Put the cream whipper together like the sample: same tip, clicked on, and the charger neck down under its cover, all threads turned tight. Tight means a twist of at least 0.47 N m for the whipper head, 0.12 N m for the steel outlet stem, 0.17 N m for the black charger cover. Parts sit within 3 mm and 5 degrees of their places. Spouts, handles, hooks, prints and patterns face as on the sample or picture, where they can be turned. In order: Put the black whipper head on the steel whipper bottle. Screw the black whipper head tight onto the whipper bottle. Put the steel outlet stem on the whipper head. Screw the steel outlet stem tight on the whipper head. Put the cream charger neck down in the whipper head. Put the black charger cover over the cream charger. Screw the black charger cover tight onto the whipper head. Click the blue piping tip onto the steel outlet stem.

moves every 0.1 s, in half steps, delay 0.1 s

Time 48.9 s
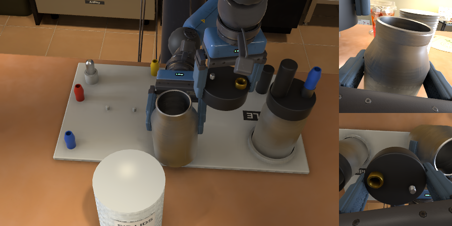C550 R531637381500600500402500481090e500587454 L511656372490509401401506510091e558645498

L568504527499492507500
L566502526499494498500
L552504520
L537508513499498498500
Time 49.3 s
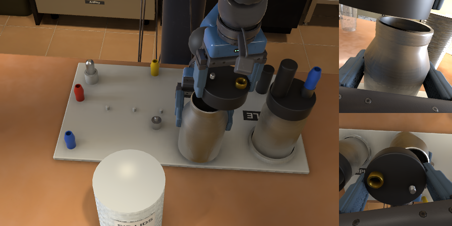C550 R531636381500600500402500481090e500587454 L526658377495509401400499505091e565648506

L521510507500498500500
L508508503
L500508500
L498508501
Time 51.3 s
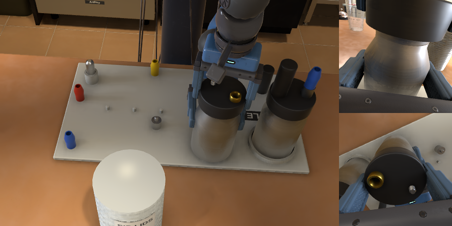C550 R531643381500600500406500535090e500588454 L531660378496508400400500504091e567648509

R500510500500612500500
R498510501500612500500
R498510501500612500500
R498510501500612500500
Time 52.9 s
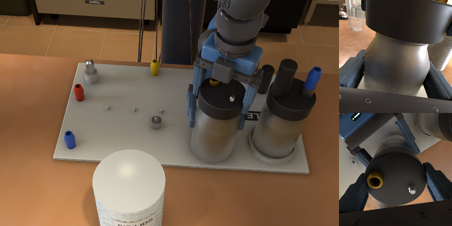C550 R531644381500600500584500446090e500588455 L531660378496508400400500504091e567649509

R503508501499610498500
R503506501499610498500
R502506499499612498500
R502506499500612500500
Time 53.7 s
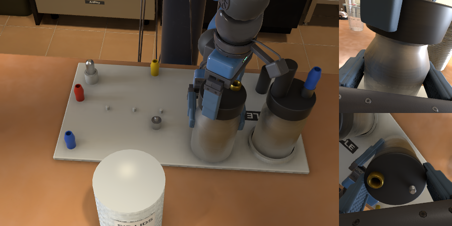C550 R531644381500600500438500422090e500587454 L531660378496508400400500504091e567649509

R502504499500524500500
hold
hold
R502500499
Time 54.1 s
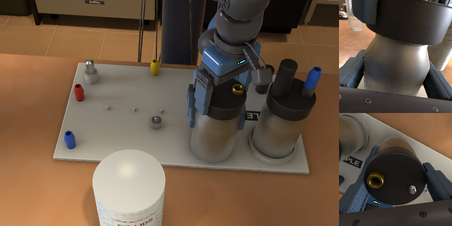C550 R531644381500600500418500443090e500587454 L531660378496508400400500504091e567649509

hold
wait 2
R500500500
hold
hold
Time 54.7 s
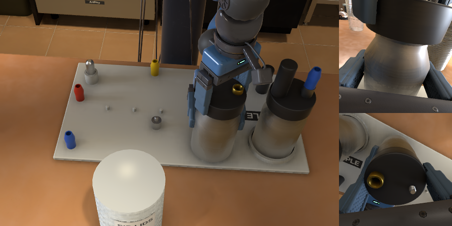C550 R531644381500600500418500443090e500588455 L531660378496508400400500504091e567649509

hold
R500500500500500500510
hold
hold
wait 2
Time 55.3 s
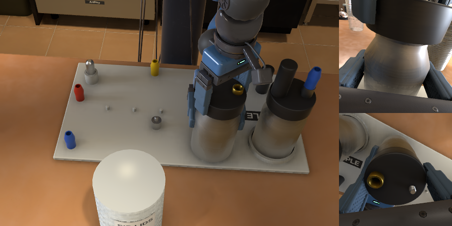C550 R531644381500600500418500443094e500588455 L531660378496508400400500504091e567649509

hold
R501502497500450500500
R501502497500400500500
R500500500500384500500
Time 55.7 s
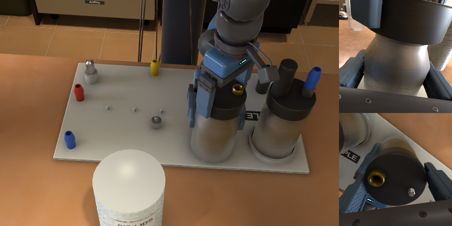C550 R531644381500600500435500424094e500588455 L531660378496508400400500504091e567649509

R500500500500382500500
R499500498500382500500
R499500498500382500500
R500500500500382500500
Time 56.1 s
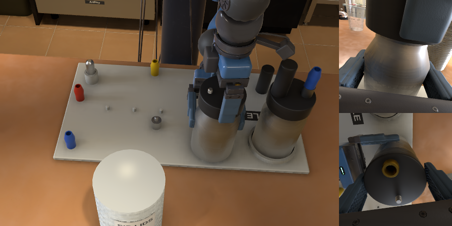C550 R531644381500600500519500402094e500588454 L531660378496508400400500504091e567649509

R500500500500382500500
R500500500500382500500
R500500500500382500500
R500500500500382500500
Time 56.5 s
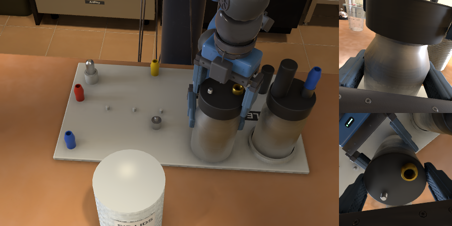C550 R531644381500600500589500454094e500588455 L531660378496508400400500504091e567649509

R500500500500382500500
R499500498500382500500
R499500498500382500500
R500500500500382500500
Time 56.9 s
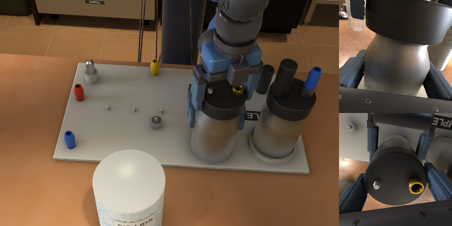C550 R531644381500600500591500540094e500588455 L531660378496508400400500504091e567649509

R500500500500382500500
R502500499498382501500
R501500497498382501500
R500500500501382502500
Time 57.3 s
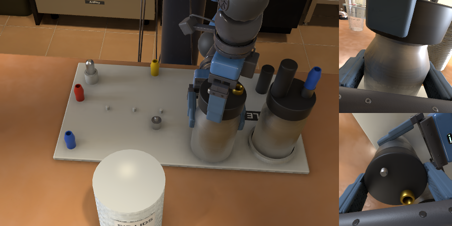C550 R531644381500600500525500597094e500588455 L531660378496508400400500504091e567649509

R500500500500384500500
R500500500500382500500
R499502498500382500500
R501500497500382500500
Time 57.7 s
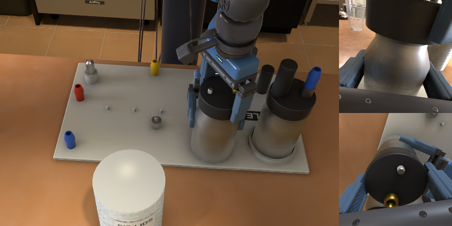C550 R531644381500600500440500580094e500587454 L531660378496508400400500504091e567649509

R500500500500382500492
R500500500500382500500
R500500500500390500500
R502500499499432498500
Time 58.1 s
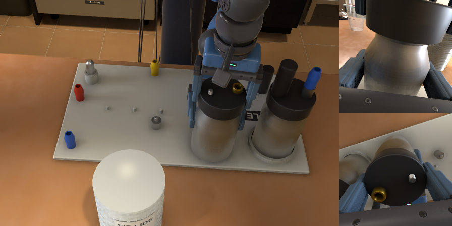C550 R531644381500600500400500504091e500586454 L531660378496508400400500504091e567649509

R502500499499484498500
R502500499500546500495
R499502498500594500500
R500502500499614498500
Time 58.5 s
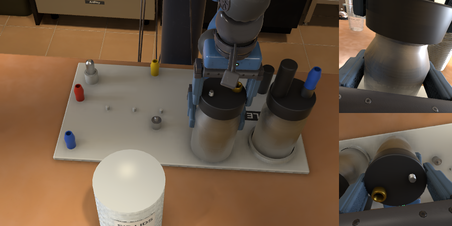C550 R531644381500600500400500510091e500587454 L531660378496508400400500504091e567649509

R502502499500618500500
R502502499500618500500
R502502499499618498500
R501502497499618498500
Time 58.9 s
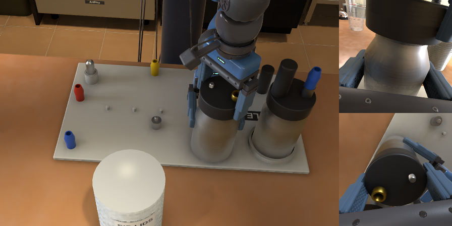C550 R531644381500600500445500584091e500587454 L531660378496508400400500504091e567649509

R503502496500616500500
R503502496500618500500
R503502496500618500500
R501502497499618498500
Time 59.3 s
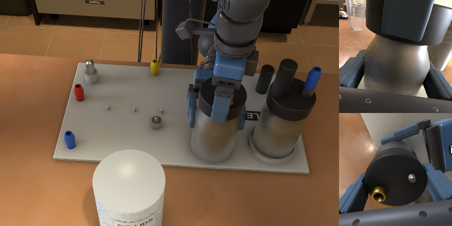C550 R531644381500600500531500595091e500587454 L531660378496508400400500504091e567649509

R501502497499618498500 L499508503
R503502496500618500500
R502502495500618500500
R500502496500618500500
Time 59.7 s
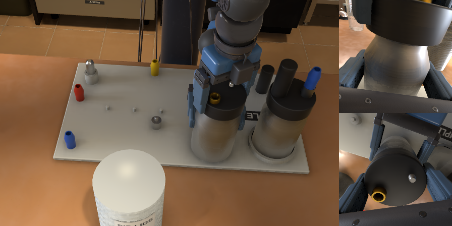C550 R531644381500600500593500536091e500587454 L531660378496508400400500503091e567649509

R500502496499616498500
R500502496500616500500
R500502496500618500500
R500502496498618501500
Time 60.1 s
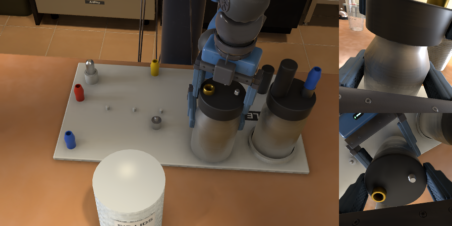C550 R531644381500600501587500450091e500587454 L531660378496508400400500504091e567649509

R500502496498618501500
R498500496500618500500
R498500496500618500500
R498500496500618500500
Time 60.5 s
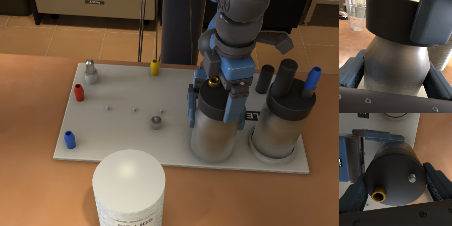C550 R531645381500600500515500401091e500587454 L531660378496508400400500504091e567649509

R499500498500618500500
R499500498500618500500
R499500498500610500510
R499500498500570500500
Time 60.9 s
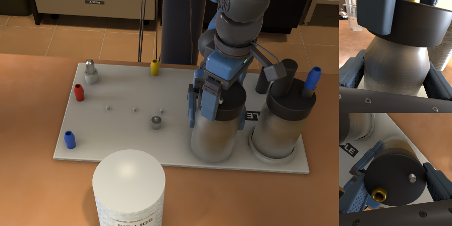C550 R531645381500600500433500426091e500588454 L531660378496508400400500504091e567649509

R499500498500528500500
R499500498500508500500
hold
hold
